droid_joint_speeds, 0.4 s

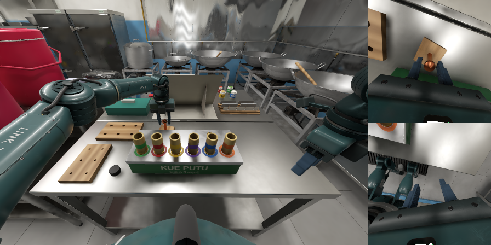R joints 106 80 -83 134 -72 104 -150, 296 -301 195, -1 0 -100, 44 -90 0, 50. L joints 96 9 -111 45 -71 80 -143, 617 109 79, 0 0 -100, 7 -100 0, 37. Torso joints 308. Base. Head 1 38. Camera 116 1 468, 79 1 -62, 1 -100 0

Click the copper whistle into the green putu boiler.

[0.00, 0.00, 0.00, 0.00, 0.00, 0.00, 0.00, 0.54, 0.00, 0.00, 0.00, 0.00, 0.00, 0.00, 0.00, 1.00, 0.000, 0.000, 0.000, 0.000, 0.00, 0.00]
